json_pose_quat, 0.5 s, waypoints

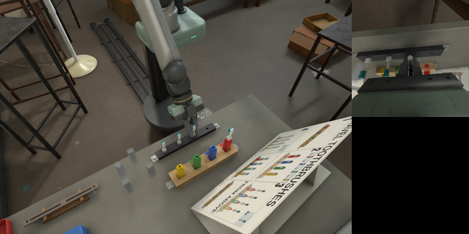R 645 -209 40, 50 0 -86, 0 100 0, 12. Camera 1018 -453 688, -56 27 -78, 50 87 -6
{"arm": {"position": [0.645, -0.209, 0.040], "rotation": [0.260, -0.001, 0.966, -0.001], "gripper": 0.012}}

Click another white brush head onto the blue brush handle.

{"arm": {"position": [0.691, -0.208, 0.098], "rotation": [0.260, 0.000, 0.966, -0.002], "gripper": 0.000}}
